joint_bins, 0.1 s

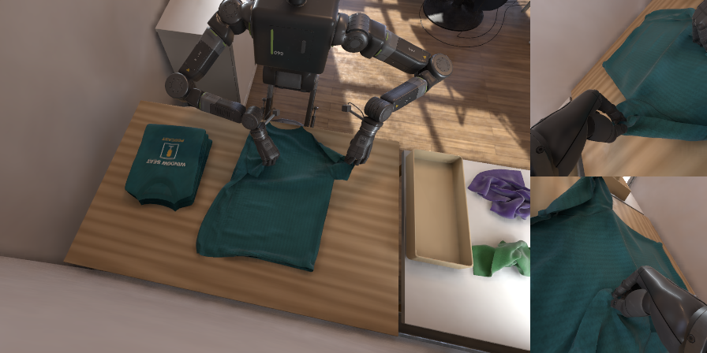R joints 61 33 -88 114 -143 57 -139, 384 -3 27, 0 -1 -100, 67 75 0, 0, tips 16 41 125, 21 53 126, 2 48 126, -13 47 122, -27 49 109. L joints 1 74 -9 133 51 -63 34, 366 303 117, 0 0 -100, -97 24 0, 0, tips 16 -38 125, 22 -52 126, 8 -49 127, -12 -47 122, -28 -49 109. Torso joints 312. Base. Camera 915 96 1070, -39 -9 -92, -21 98 -1

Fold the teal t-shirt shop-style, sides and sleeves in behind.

131 128 130 131 131 129 128 0 128 128 128 128 128 128 128 128 128 128 128 128 128 128 128 128 128 128 128 128 128 128 0 128 128 128 128 128 128 128 128 128 128 128 128 128 128 128 128 128 128 128
